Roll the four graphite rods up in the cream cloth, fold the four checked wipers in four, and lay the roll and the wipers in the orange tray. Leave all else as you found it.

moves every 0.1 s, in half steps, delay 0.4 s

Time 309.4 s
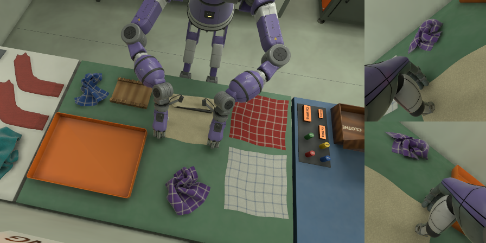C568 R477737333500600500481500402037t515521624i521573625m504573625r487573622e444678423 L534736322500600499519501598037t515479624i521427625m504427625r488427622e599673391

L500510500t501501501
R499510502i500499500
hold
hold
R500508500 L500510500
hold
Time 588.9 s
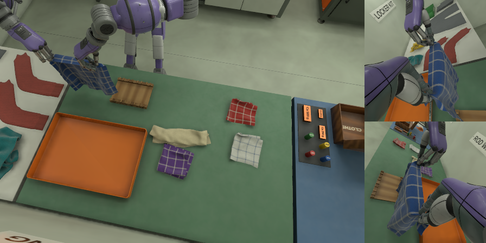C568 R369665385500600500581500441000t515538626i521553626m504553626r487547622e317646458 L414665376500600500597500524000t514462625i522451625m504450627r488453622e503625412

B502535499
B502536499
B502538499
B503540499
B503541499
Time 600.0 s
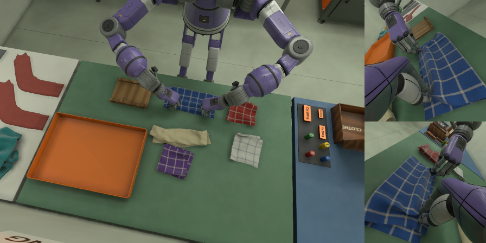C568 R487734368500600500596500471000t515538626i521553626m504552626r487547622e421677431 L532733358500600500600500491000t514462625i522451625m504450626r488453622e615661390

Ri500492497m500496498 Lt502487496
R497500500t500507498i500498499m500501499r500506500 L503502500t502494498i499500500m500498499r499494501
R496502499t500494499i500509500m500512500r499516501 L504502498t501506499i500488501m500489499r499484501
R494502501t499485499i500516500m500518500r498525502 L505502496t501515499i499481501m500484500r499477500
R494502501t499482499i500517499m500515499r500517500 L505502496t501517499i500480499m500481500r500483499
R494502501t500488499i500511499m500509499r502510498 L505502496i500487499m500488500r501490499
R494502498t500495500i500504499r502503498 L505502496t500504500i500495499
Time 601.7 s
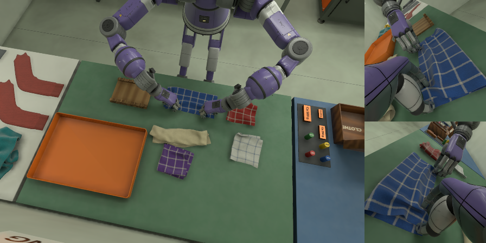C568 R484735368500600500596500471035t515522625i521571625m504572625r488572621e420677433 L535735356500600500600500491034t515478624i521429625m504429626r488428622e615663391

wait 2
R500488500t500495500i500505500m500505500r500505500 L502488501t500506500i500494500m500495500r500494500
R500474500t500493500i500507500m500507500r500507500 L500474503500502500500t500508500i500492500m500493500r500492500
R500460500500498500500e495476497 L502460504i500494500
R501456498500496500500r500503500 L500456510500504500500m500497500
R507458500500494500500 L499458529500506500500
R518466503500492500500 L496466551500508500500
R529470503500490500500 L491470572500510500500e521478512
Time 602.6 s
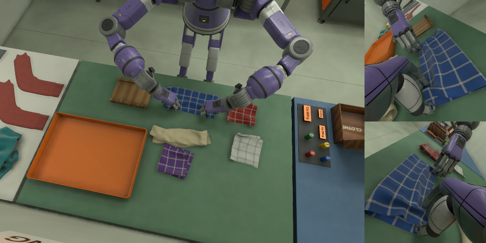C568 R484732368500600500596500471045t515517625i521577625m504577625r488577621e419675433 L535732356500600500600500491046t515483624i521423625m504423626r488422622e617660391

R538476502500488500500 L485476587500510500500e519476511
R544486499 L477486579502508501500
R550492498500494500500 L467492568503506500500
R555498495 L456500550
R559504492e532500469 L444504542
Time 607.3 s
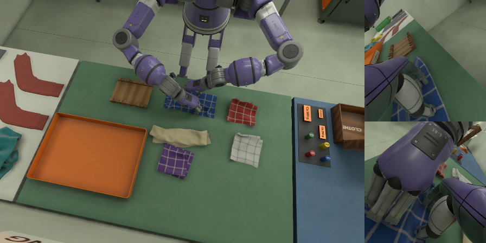C568 R510736364500600499598500481042t515517624i521574625m504575625r488575621e435681419 L514737385499600500598501481044t515483624i521424625m504424625r488424622e606662386

Ri500494500m500495500r500495500 Lt500496500i500506500m500505500r500505500
Rt500505500i500493499m500495500r500495500 Lt501495500i500506500m500505500r500505500
Rt500505500i500493499m500495500r500495500 L503506500t501495500i500506500m500505500r500505500
Rt500506500i500494500m500496500r500495500 Lt500495500i500506500m500505500r500505500
Rt500506500i500496500m500496500r500495500 Lt500495500i500506500m500505500r500505500
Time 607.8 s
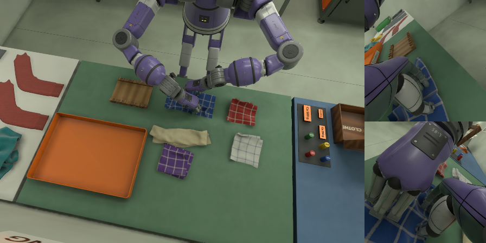C568 R510736364500600499598500481029t515522624i521565626m504566625r488567621e435681419 L514736385499600500598501481030t514477624i521432626m504432625r488433622e606662386

Rt500506500i500495500m500496500r500495500 Lt500495500i500506500m500505500r500505500
R500506500t501506500i500494500m500496501r500495500 Lt500494500i500506500m500505500r500505500
Rt501507500m500496501r500495500 Lt500494500i500507500m500505500r500506500
R500508500t500507499i500493499m500495500r500495500 Lt500494500i500507500m500505500r500506500
Rt500508500i500493499m500494500r500495500 Lt501494500i500508499m500505500r500506500
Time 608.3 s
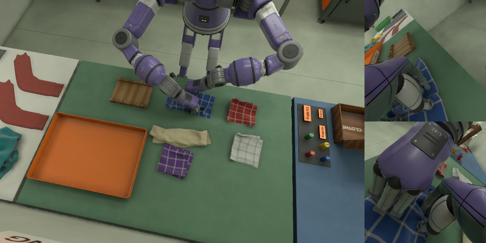C568 R510736364500600499598500481016t514527625i521557626m504559625r488559621e435681419 L514736385499600500598501481016t515471625i521440626m504440625r488441622e606662386

Rt500507500i500494499m500494500r500495500 Lt501493500i500508498m500506500r500506500
Rt500502500i500495499m500494500r500495500 Lt501492499m500506499r500506499
Rt500506498i500496499m500498499r500496500 Lt501497499m500506499
R497508500t500512497i499494498m500497498r500497500 Lt501491498m500503499
Rt501516496i499492497m501497498 Lt501486496i499507497m500503498
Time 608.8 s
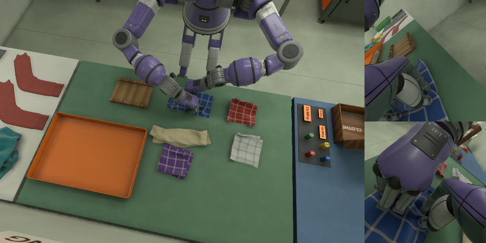C568 R510736364500600499598500481003t515533626i521551626m504552626r488551622e435681419 L514736385499600500598501481003t514465626i521448626m504447626r487449622e606662386

Lt501484496i499508497m500503498
hold
R500508500
hold
hold
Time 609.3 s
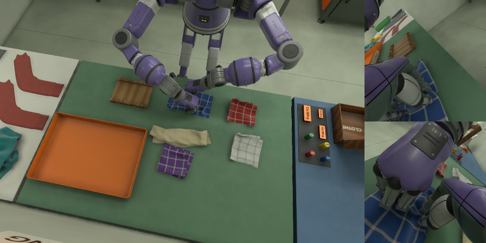C568 R510736364500600499598500481001t515535626i522551626m504551626r488547622e435681419 L514736385500600499598500481002t514464626i522448626m504448626r487452622e606662386

L501506498
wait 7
L502508501
hold
hold
L501506498
hold
hold
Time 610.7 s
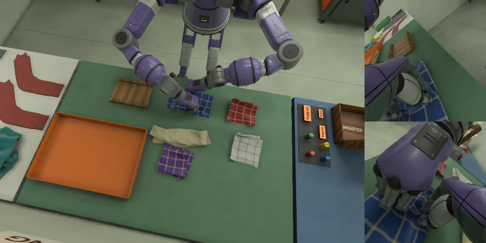C568 R510736364500600499598500481001t515535626i522551626m504551626r488547622e435681419 L514736385500600499598500481001t514464626i522448626m503448626r487452622e606662386

hold
R499506502
hold
R500508500 L502508501
hold
L502506501
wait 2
R499504502 L500502500
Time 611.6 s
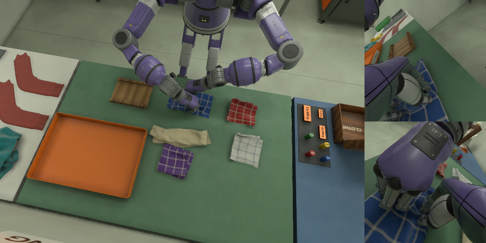C568 R510736364500600499598500481001t515535626i522551626m504551626r488547622e435681419 L514736385500600499598500481001t514464626i522448626m503448626r487452622e606662386

R499500502 L501498498
R498492499503500500500 L500490500
R498484499 L500482500
R500476500 L500476500
R499472502 L500472500
R500470500 L500470500
R500470500 L501470498501500498500
R500472500 L501472498
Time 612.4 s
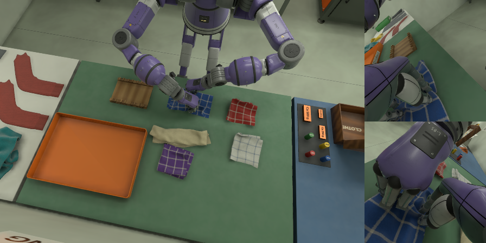C568 R510732364500600500598500481001t515535626i522551626m504552626r488547622e434680418 L514732385500600500598500481001t514463626i522448626m503447626r487453621e607660386

R500478500 L500478500
R500484500 L499484502
R500490500 L500490500
R500494500 L500494500
hold
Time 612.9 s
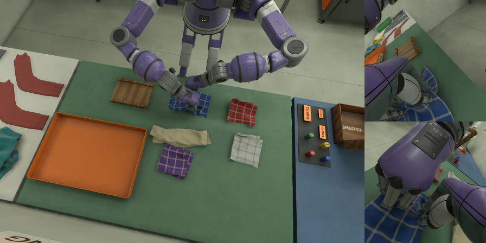C568 R510726364500600500598500481001t515535626i522551626m504552626r488547622e433677418 L514726385500600500598500481001t514463626i522448626m503447626r487453621e608657386

hold
hold
R498494499 L500494500
R498486499 L500486500
R500478500 L500478500e504484501
R500470500 L500472500e504480501
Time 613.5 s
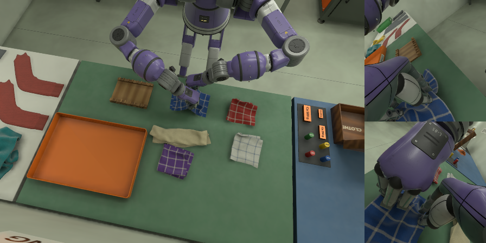C568 R510724364500600500598500481001t515535626i522551626m504552626r488547622e433676417 L514724385501600500598500481001t514463626i522448626m503447626r487453621e608656386

R500464500 L500464500e504476501
R500458500 L500458500
R500456500 L500456500
R500456500e496474495 L500458500502498501500
R500460500e496474495 L500460500
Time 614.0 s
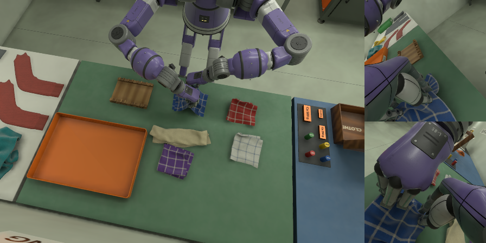C568 R510718364500600500598500481001t515535626i522551626m504552626r488547622e433673417 L514718385500600500598500481001t514463626i522448626m503447626r487453621e609652386

R500460500 L500460500
R500462500 L500462500
R500460500 L498462499
R499462494 L499464494
R498464489 L496462488
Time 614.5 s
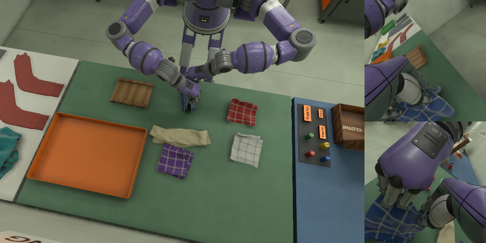C568 R510706364500600500598500481001t515535626i522551626m504552626r488547622e432667416 L514706385500600501598500482001t514463626i522448626m503447626r487453621e610647387

R497464481 L497464481
R495466472 L494466474e494480498
R494468467 L494468467
R492470465 L494470464
R492474463500502500500 L494474464
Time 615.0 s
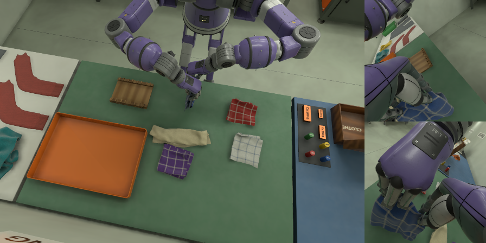C568 R509696361500600500598500481001t515535626i522551626m504552626r488547622e433663414 L514696382500600501598500482001t514463626i522448626m503447626r487453621e610644387

R494478464 L492478465
R494482464 L494482464
R494486464 L493486461
R492488463 L492488463
R493488461 L493488461
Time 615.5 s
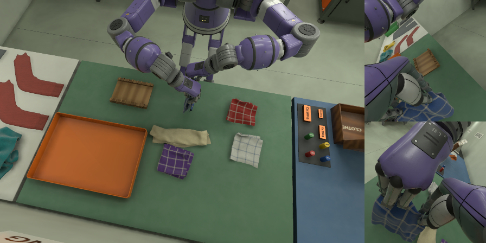C568 R507689352500600501598500480001t515535626i522551626m504552626r488547622e438659410 L512689373500600501598500482001t514463626i522448626m503447626r487453621e606641386

R494490464 L494490464
R495494469 L495496469
R494496477 L494498477e488494496
R495498482 L497498483
Re504490498 L499498492
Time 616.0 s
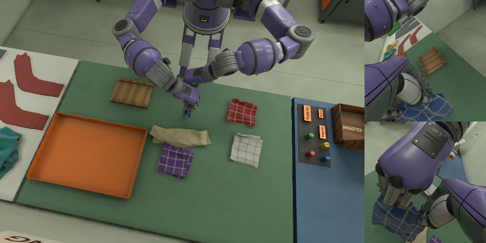C568 R506687343500600501598500480001t515535626i522551626m504552626r488547622e445656405 L510686364500600501598500481001t514463626i522448626m503447626r487453621e602641384

hold
hold
hold
hold
hold
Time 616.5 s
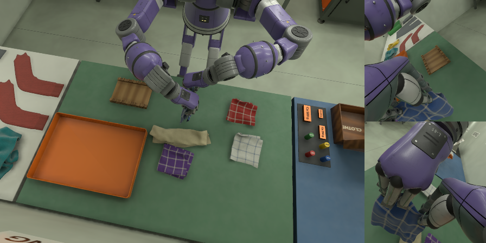C568 R505686340500600500598500480001t515535626i522551626m504552626r488547622e447654404 L509686360500600501598500482001t514463626i522448626m503447626r487453621e600641383

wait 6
B501498500
B502495500
B504490500
B506486500
B507481500
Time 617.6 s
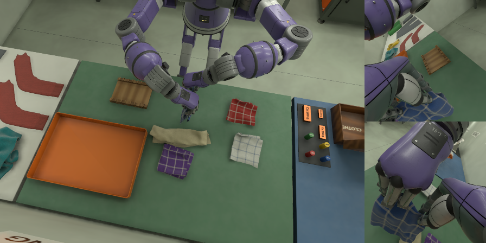C568 R505686340500600500598500480001t515535626i522551626m504552626r488547622e447654404 L509686360500600501598500482001t514463626i522448626m503447626r487453621e599641383

B509477500
B510474501
B511472501
B513469501
B514466500
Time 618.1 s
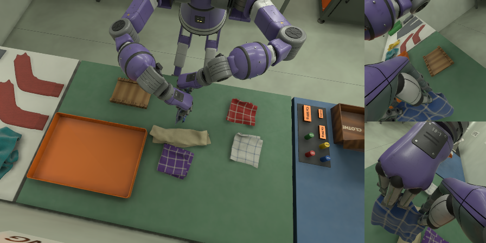C568 R495686338500600500598500480001t515535626i522551626m504552626r488547622e439654402 L499686359500600501598500482001t514463626i522448626m503447626r487453621e591641381

B514464500
B515462500
L500500500 B516461501
B516460501
B516460500
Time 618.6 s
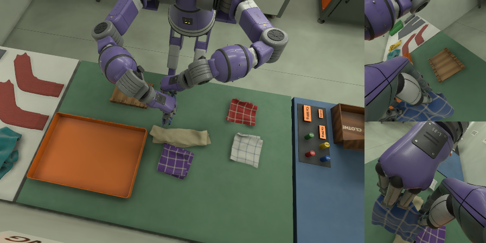C568 R477686334500600501598500480001t515535626i522551626m504552626r488547622e421654399 L481686355500600501598500482001t514463626i522448626m503447626r487453621e574641378

B516461500
B515461500
B515462501
R500500500 B514464501
B514466501
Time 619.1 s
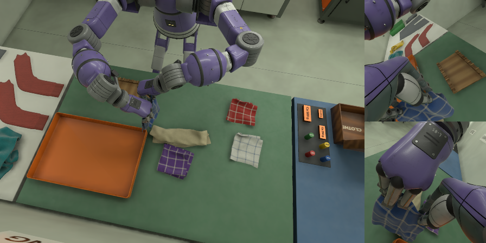C568 R455686330500600500598500481001t515535626i522551626m504552626r488547622e399654395 L459686351500600501598500482001t514463626i522448626m503447626r487453621e552641374

B513469500
B511472500
B510475500
B508479500
B507483500
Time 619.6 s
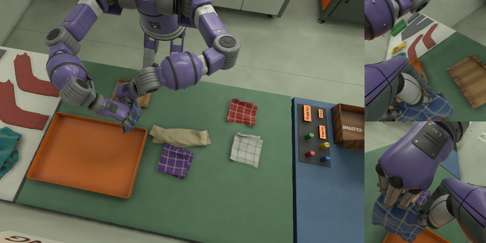C568 R438686326500600501598500481001t515535626i522551626m504552626r488547622e380654391 L442686347500600501598500482001t514463626i522448626m503447626r487453621e533641370

B505487500
B504491501
B502495500
hold
hold
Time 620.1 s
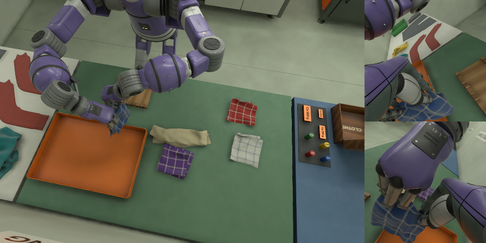C568 R427686324500600501598500481001t515535626i522551626m504552626r488547622e369654389 L431686345500600501598500482001t514463626i522448626m503447626r487453621e522641368

B500499500
B501497500
B502496500
B502495500
B502494501
